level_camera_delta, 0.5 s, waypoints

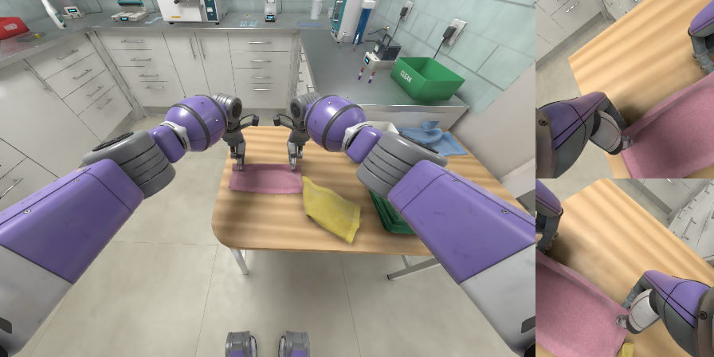R 91 485 440, 0 83 -56, -1 56 83, 1, tips 16 35 124, 16 58 124, 7 44 67, -10 41 61. L -100 487 440, 0 83 -56, 0 -56 -83, 0, tips 15 -36 124, 16 -58 125, 7 -44 69, -10 -41 61. Base. Head 0 52. Camera 1310, 0 78 62, 100 0 0

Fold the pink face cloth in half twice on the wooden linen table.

R500498504510500500514t499491500i498512501m500500505r500499505 L501498504510500500514t499509501i498488501m499501506r500501504 E502499
